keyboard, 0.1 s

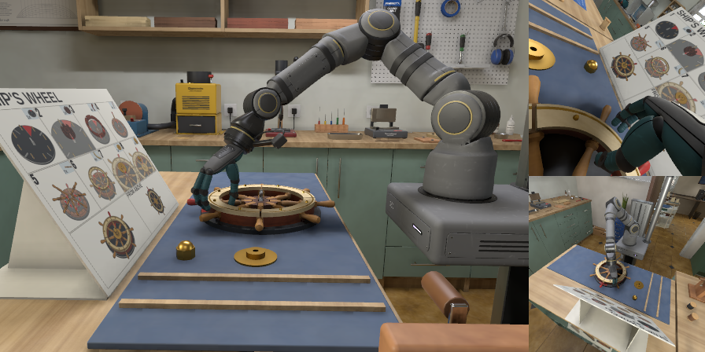R -86 218 748, -1 100 0, -82 -1 -57, 42, tips 13 12 105, 17 66 105, 3 66 105. Base. Camera 268, 0 21 98, 100 -1 0

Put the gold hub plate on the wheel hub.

> r8
